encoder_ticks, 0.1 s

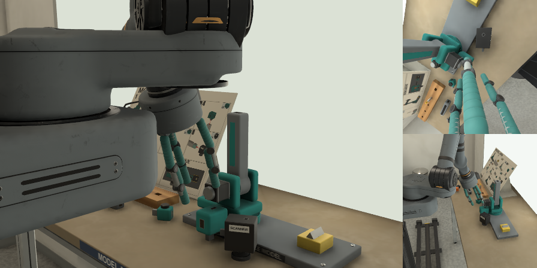R joints 30 -93 35 141 72 -22 19, 413 145 126, 36 3 -93, -28 -95 -14, 61. Torso joints 860. Base. Camera -136 -424 373, 69 70 -19, 71 -71 -1
2395,989,2448,3654,2871,1793,2259,61,860,0,0,2048

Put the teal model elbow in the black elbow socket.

2449,910,2481,3607,2981,1778,2278,61,861,0,0,2048
